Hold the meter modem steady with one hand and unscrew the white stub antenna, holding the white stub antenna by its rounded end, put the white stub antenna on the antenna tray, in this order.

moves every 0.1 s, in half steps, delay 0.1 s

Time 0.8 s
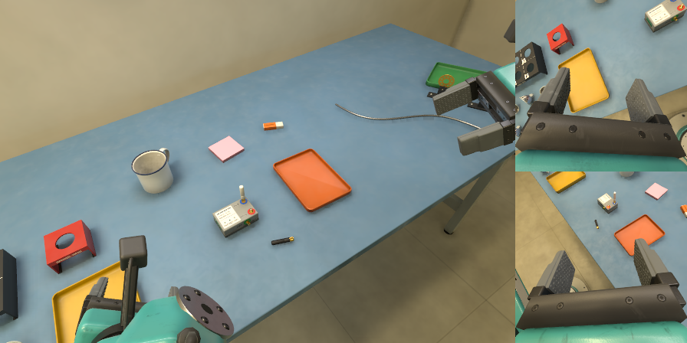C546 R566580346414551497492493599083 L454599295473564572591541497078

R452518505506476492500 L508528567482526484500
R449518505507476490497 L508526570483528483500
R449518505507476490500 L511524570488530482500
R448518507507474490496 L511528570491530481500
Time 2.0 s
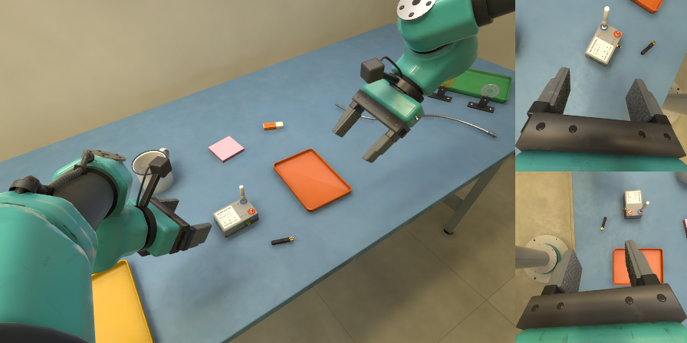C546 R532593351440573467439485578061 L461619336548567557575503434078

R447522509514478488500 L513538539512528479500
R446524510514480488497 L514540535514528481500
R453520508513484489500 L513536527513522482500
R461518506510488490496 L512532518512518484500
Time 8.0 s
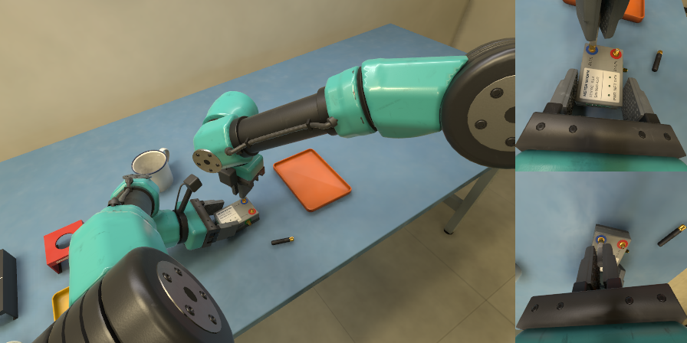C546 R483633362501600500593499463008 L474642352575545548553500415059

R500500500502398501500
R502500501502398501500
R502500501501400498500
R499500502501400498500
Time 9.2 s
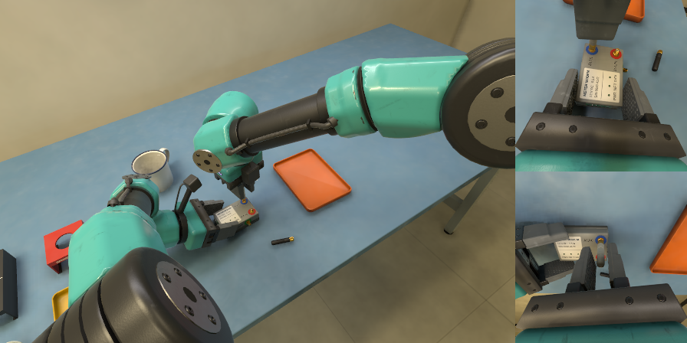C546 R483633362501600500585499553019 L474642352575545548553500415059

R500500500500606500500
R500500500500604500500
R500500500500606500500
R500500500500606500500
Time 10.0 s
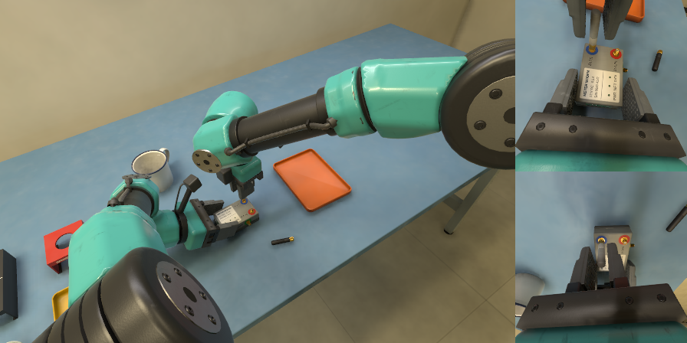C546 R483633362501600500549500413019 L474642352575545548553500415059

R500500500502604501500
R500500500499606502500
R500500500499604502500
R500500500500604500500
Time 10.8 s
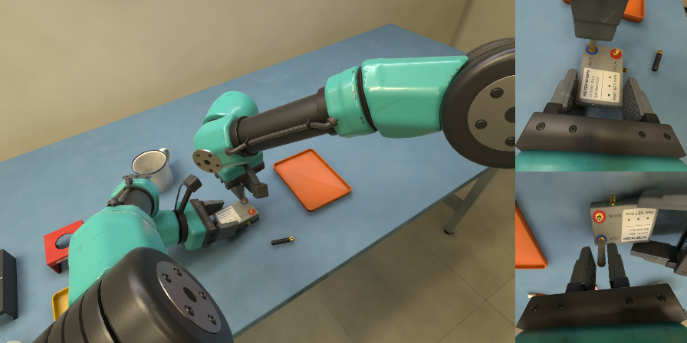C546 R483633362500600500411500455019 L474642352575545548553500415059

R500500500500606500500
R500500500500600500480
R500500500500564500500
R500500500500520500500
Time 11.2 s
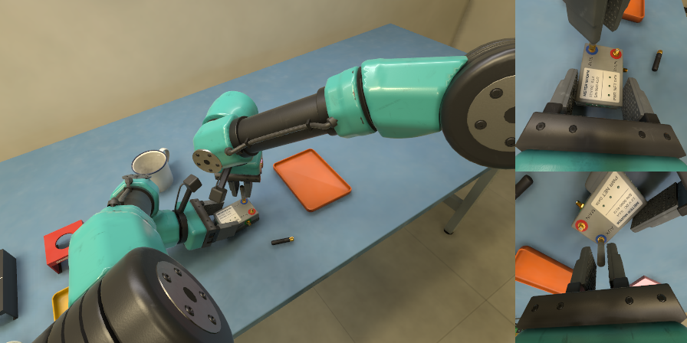C546 R483633362501600500402501521010 L474642352575545548553500415059

R500500500500464500500
R500500500500418500500
R500500500500400500500
R500500500500396500500
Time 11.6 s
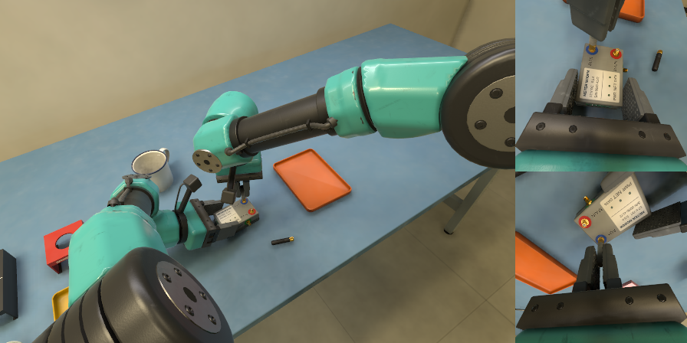C546 R483633362501600500404501473008 L474642352575545547553500415059

R500500500500394500500
R500500500500396500500
R500500500501396498500
R500500500501396498500
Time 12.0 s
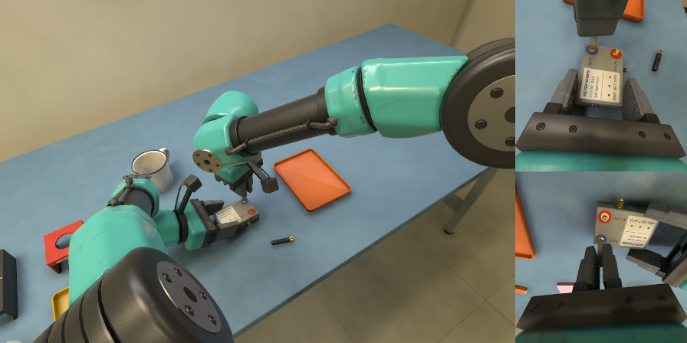C546 R483633362500600500453500412008 L474642352575545547553500415059

R502500501500394500500
R502500501500394500500
R502500501501396498500
R500500500501394498500
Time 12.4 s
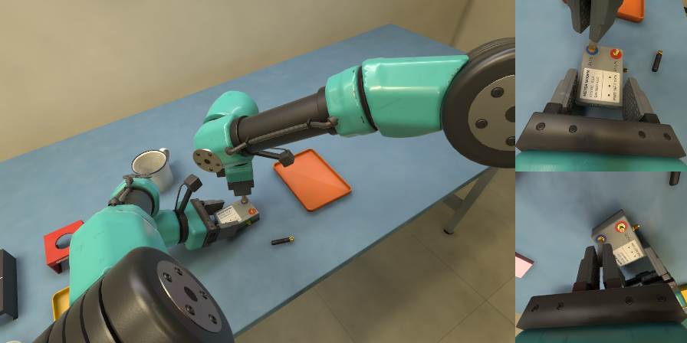C546 R483633362500600500532500405008 L474642352575545547553500415059

R500500500501394498500
R502500501501394498500
R502500501501394498500
R500500503501394498500
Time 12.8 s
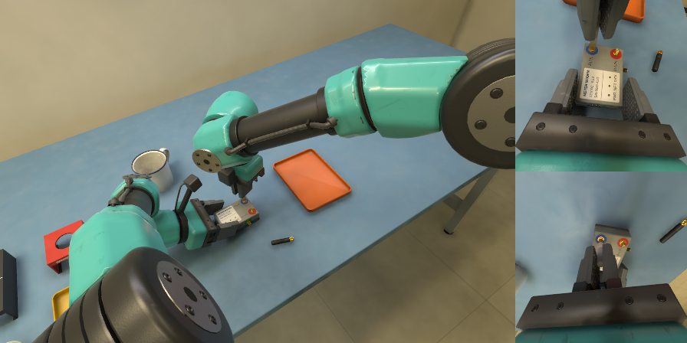C546 R483633362501600500590499457008 L474642352575545548553500415059

R499500502500394500500
R500500500502394501500
R502500501503396500500
R500500503501396498500
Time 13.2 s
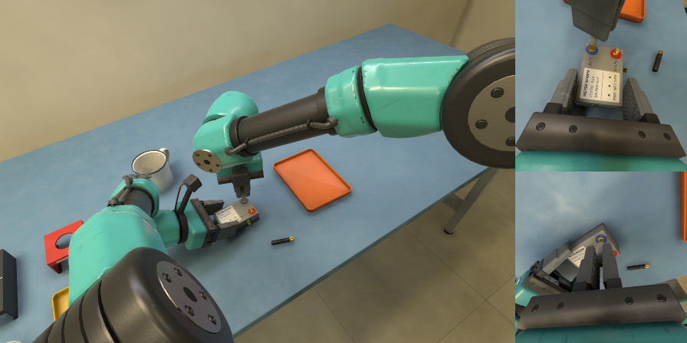C546 R483633362501600500593499536008 L474642352575545548553500416059

R499500502500396500500
R500500500500400500500
R500500500502436501500
R500500500502476501500
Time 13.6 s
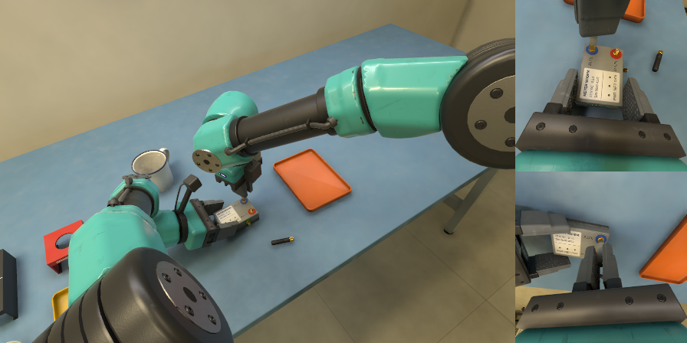C546 R483633362500600500550500586008 L474642352575545548554500416059

R499500502500496500500
hold
hold
R500500500502500501511
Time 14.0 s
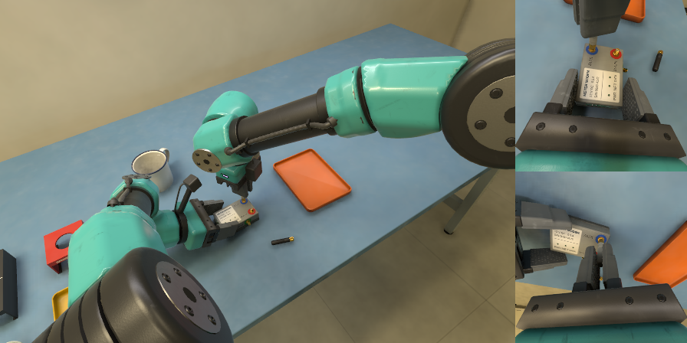C546 R483633362501600500549500587008 L474642352575545548554500416059

R500500500500506500500
R500500500500542500500
R500500500500584500500
R500498500500602500500
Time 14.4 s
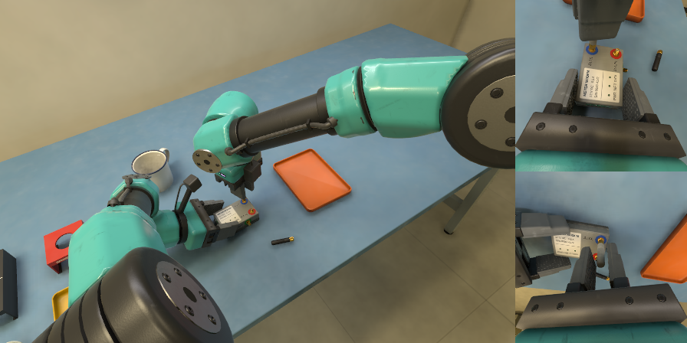C546 R483633362501600500574500567019 L474642352575545548553500415059

R500500500500604500500
R500500500500606500500
R500500500500606500500
R500500500500606500500
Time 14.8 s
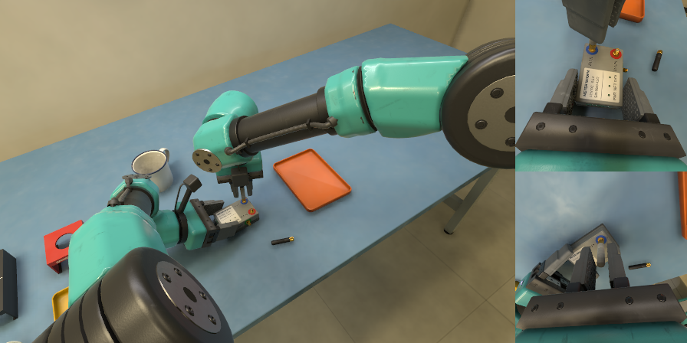C546 R483633362501600500600499493019 L474642352575545548553500415059

R500500500500604500500
R500500500500604500500
R500500500500604500500
R500500500500604500500
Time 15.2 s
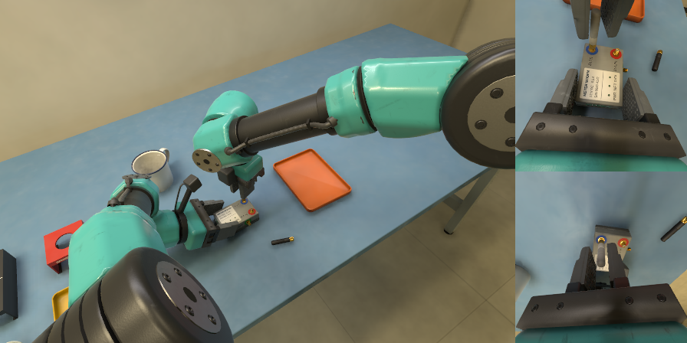C546 R483633362501600500564499423019 L474642352575545548553500415059

R500500500500606500500
R500500500502604501500
R500500500502604501500
R500500500499604502500
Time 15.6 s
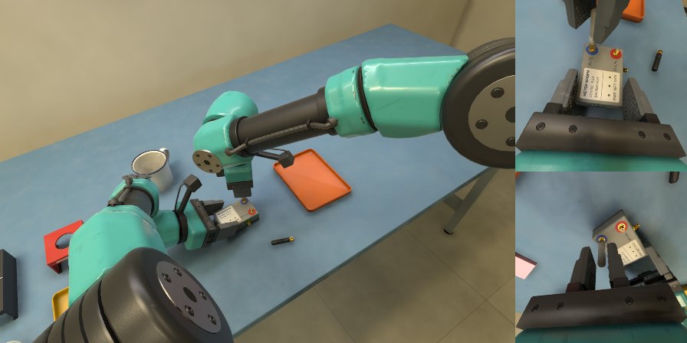C546 R483633362501600501489501401019 L474642352575545548553500415059

R500500500499606502500
R500500500500606500500
R500500500500604500500
R500500500499604502500
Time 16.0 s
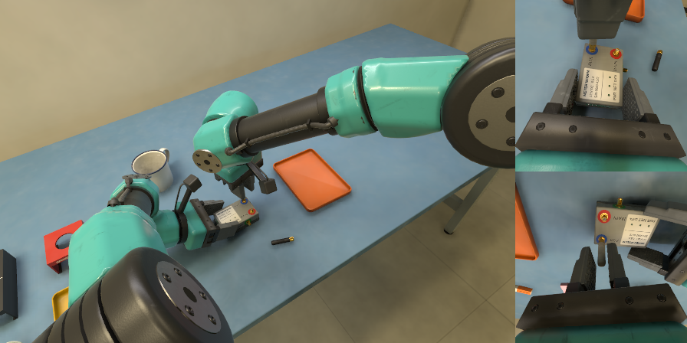C546 R483633362501600500420501440019 L474642352575545548553500415059

R500500500499604502500
R500500500500606500500
R500500500500598500480
R500500500500562500500
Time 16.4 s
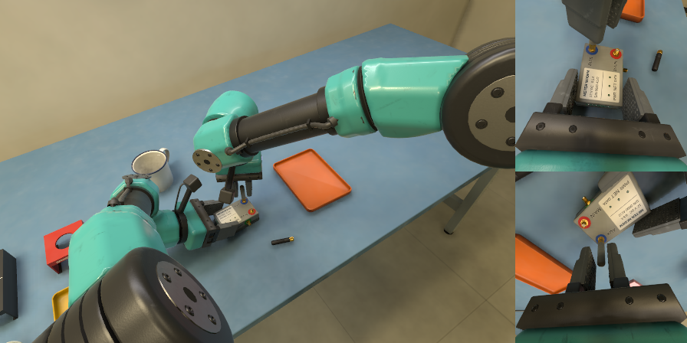C546 R483633362501600500401501514019 L474642352575545548553500415059

R500500500500514500500
R500500500500458500500
R500500500500416500500
R500500500500398500500
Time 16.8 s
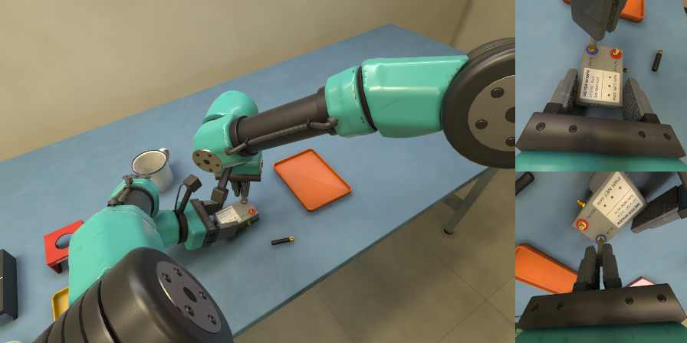C546 R483633362500600500401501490008 L474642352575545548553500415059

R500500500500396500500
R500500500500394500500
R500500500501396498500
R500500500501394498500
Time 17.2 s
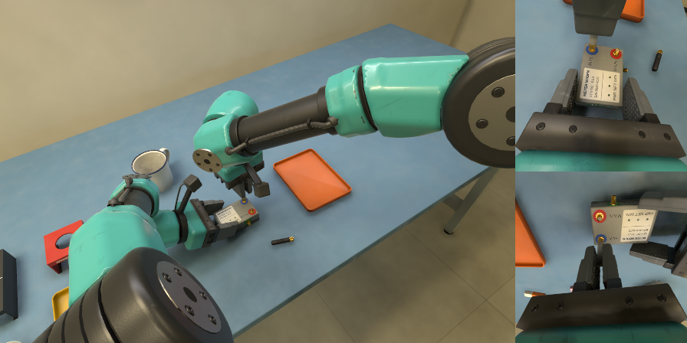C546 R483633362500600500438500421008 L474642352575545547553500415059

R500500500500394500500
R502500501500396500500
R502500501501394498500
R502500501501396498500
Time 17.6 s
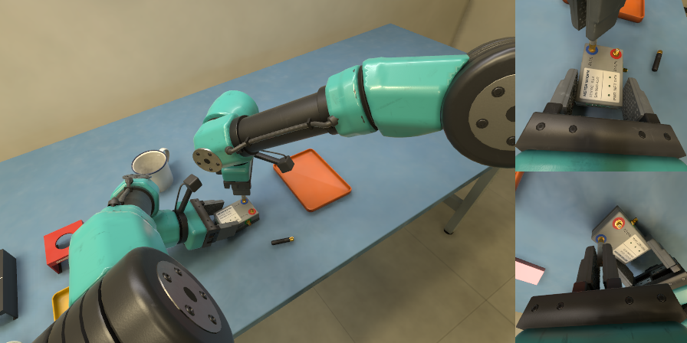C546 R483633362500600500515500401008 L474642352575545547553500415059

R500500500501396498500
R500500500501396498500
R502500501501394498500
R502500501501394498500
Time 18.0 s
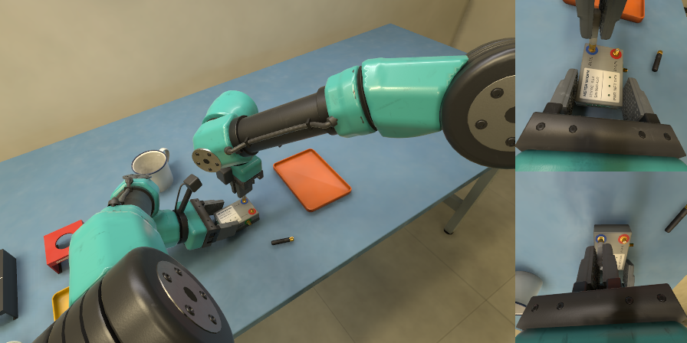C546 R483633362501600500582499442008 L474642352575545548553500415059

R500500503502396501500
R499500502500396500500
R500500500501394498500
R500500500503394500500
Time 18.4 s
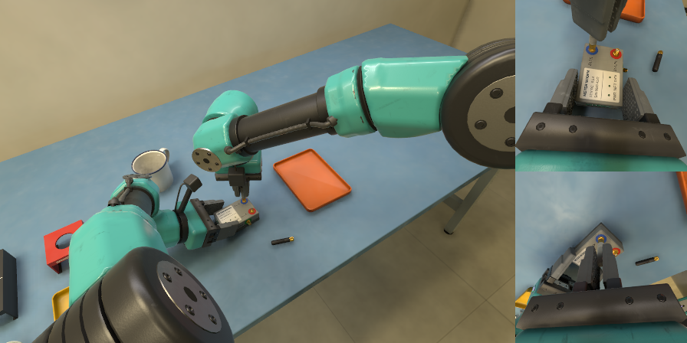C546 R483633362501600500598499519008 L474642352575545548553500416059

R500500503500396500500
R500500503500394500500
R500500500500402500512
R500500500501438498500
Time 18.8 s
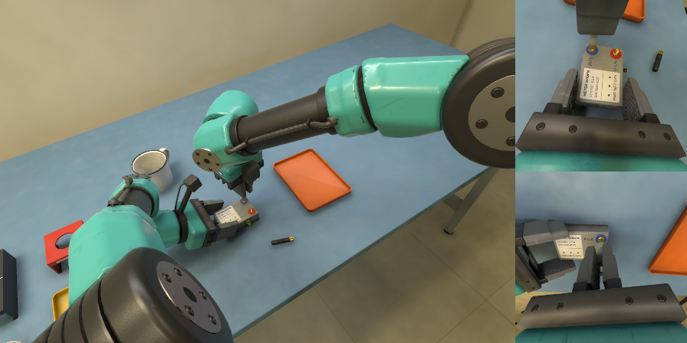C546 R483633362500600500556500583011 L474642352575545548554500416059

R500500500502486501500
R500500500502540501500
R500500500500584500500
R498500499500602500500
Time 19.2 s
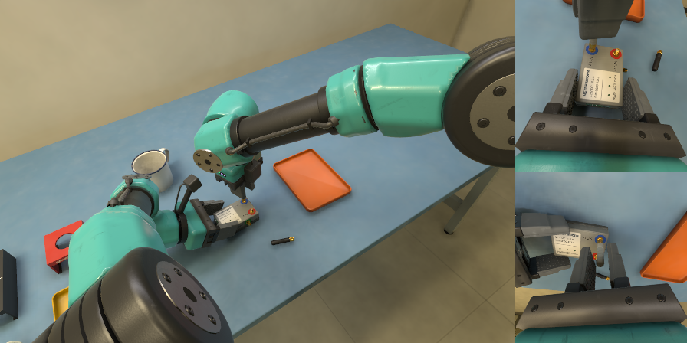C546 R483633362500600501574499568020 L474642352575545548553500415059

R500500500500606500500
R500500500499604502500
R500500500499606502500
R500500500500606500500
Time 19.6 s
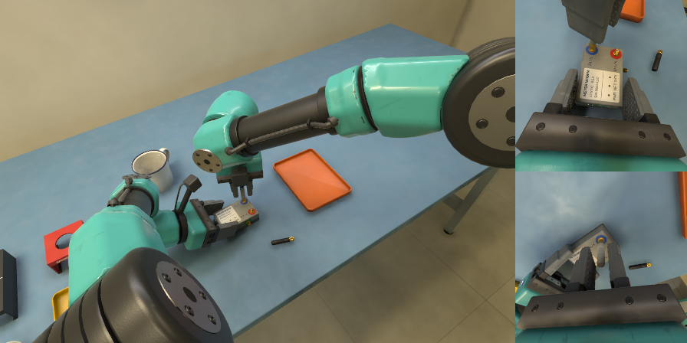C546 R483633362500600500600500493020 L474642352575545548553500415059

R500500500500604500500
R500500500500604500500
R500500500500604500500
R500500500500606500500
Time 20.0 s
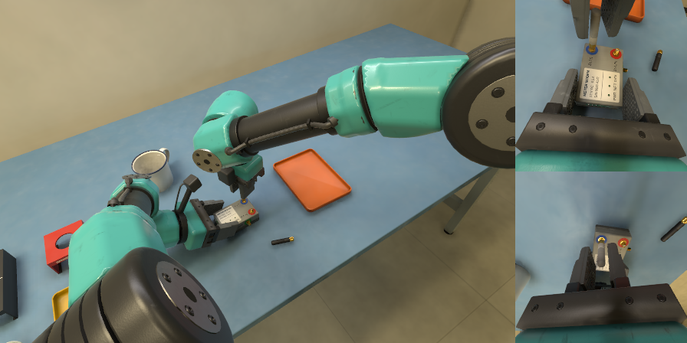C546 R483633362501600500564500423020 L474642352575545548553500415059

R500500500500606500500
R500500500499604502500
R500500500499606502500
R500500500500606500500
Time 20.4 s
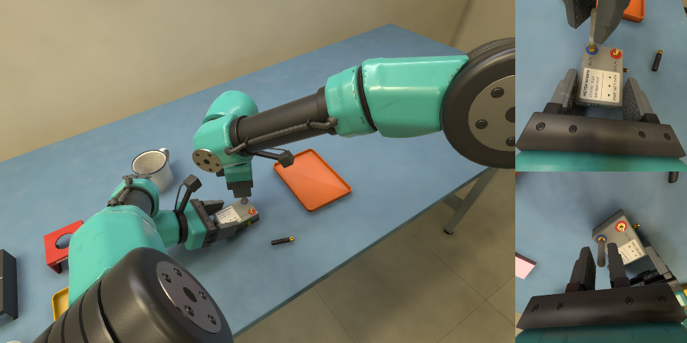C546 R483633362500600500489500401020 L474642352575545548553500415059

R500500500500606500500
R500500500500604500500
R500500500500604500500
R500500500500606500500
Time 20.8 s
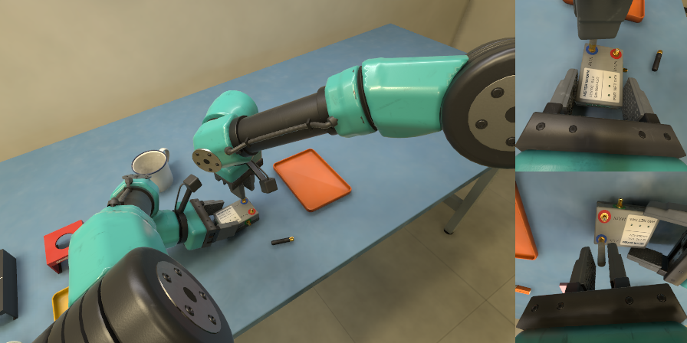C546 R483633362501600500421501439020 L474642352575545548553500415059

R500500500500606500500
R500500500500604500500
R500500500500598503480
R500500500500560503500
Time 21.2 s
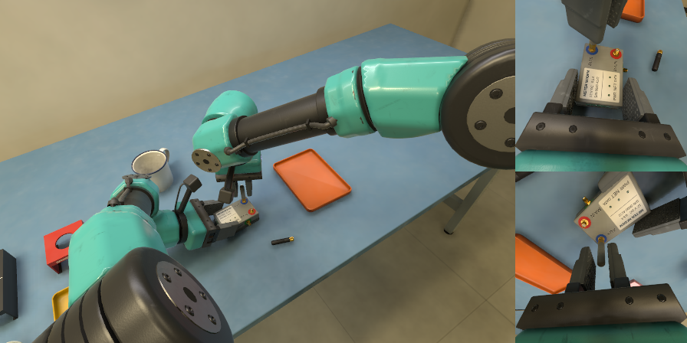C546 R483633362500600500401500513020 L474642352575545548553500415059

R500500500500522500500
hold
R500500500500500500500
hold
hold
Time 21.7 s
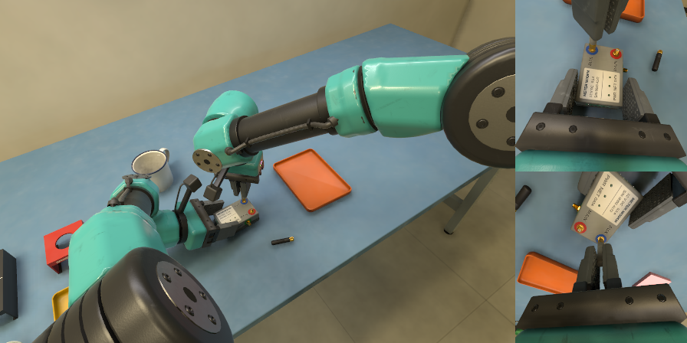C546 R483633362500600500403500523008 L474642352575545548553500415059

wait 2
R500500500500456500500
R500500500500410500500
R500500500500396500500
R500500500501394498500
